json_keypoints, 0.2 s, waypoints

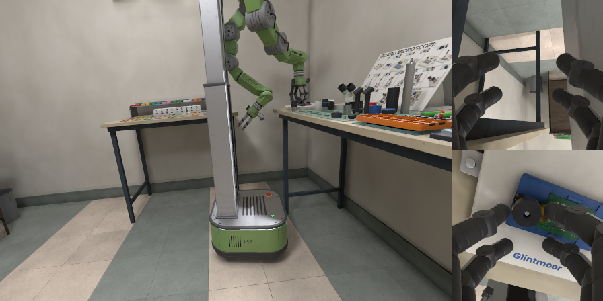R 363 225 868, 0 0 -100, 53 -85 0, 29, tips 18 -23 147, 18 23 147, -18 22 147, -18 -22 146. L -11 204 733, -67 7 -74, -10 -99 0, 49, tips 18 33 147, 18 -33 146, -18 -33 146, -18 33 146. Base. Camera 42 -1208 943, -12 96 -26, 99 10 -8
{"right": {"points": [363.6, 224.1, 988.1, 350.3, 245.5, 868.3, 376.3, 203.8, 868.0], "thumb": [18.4, -22.7, 147.0], "index": [18.4, 22.5, 146.9], "middle": [-18.4, 22.0, 146.7], "ring": [-18.4, -22.5, 146.3]}, "left": {"points": [69.0, 195.8, 822.1, -14.6, 169.8, 733.0, -7.3, 238.8, 733.1], "thumb": [18.4, 32.6, 146.7], "index": [18.4, -32.7, 146.5], "middle": [-18.4, -32.7, 146.5], "ring": [-18.4, 32.7, 146.5]}, "base": [0.0, 0.0, 0.000]}

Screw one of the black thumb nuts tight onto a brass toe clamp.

{"right": {"points": [368.8, 218.6, 988.6, 348.2, 231.4, 868.5, 390.4, 206.5, 868.6], "thumb": [18.4, -23.4, 147.1], "index": [18.4, 22.3, 146.9], "middle": [-18.4, 21.5, 146.7], "ring": [-18.4, -22.8, 146.2]}, "left": {"points": [69.0, 195.7, 822.2, -14.5, 169.5, 733.0, -7.2, 238.9, 733.2], "thumb": [18.4, 32.6, 146.8], "index": [18.4, -33.5, 146.7], "middle": [-18.4, -33.5, 146.7], "ring": [-18.4, 32.2, 146.7]}, "base": [-0.1, -0.1, 0.000]}
